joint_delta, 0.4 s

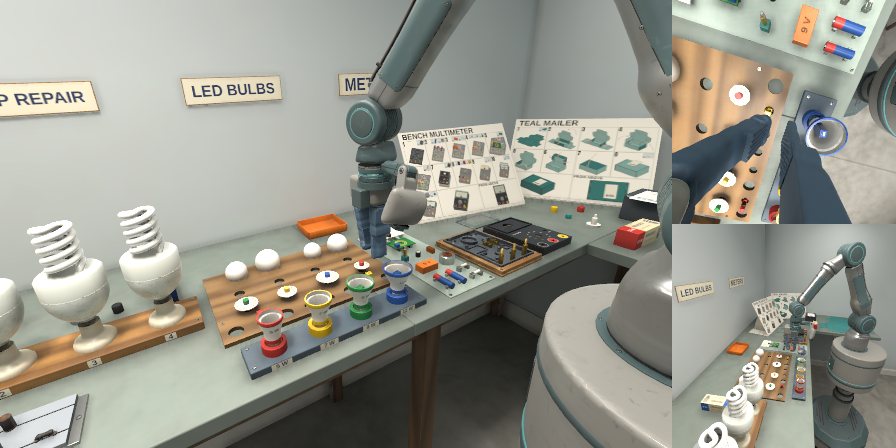R joints -21 22 122 0 37 -69, 442 158 90, -1 0 -100, -100 0 1, 18. Torso joints 136. Base. Camera -42 502 385, 82 -43 -37, -48 -87 -6

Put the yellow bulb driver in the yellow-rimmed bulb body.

R506563482495443503500 B500500500
